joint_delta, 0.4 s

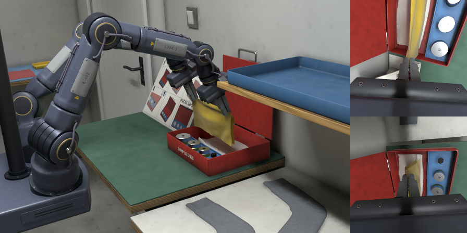R joints -23 33 -33 78 0 48 84, 615 -260 1048, 39 0 -92, -92 0 -39, 2. L joints -22 54 24 60 -53 70 -39, 614 -53 1051, 39 0 -92, -92 0 -39, 2. Torso joints 514. Base. Camera -162 -1421 1514, 43 84 -32, 88 -47 -6

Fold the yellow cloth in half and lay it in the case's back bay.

R577625541323550465479498 L495626472276465465402498 B500500500
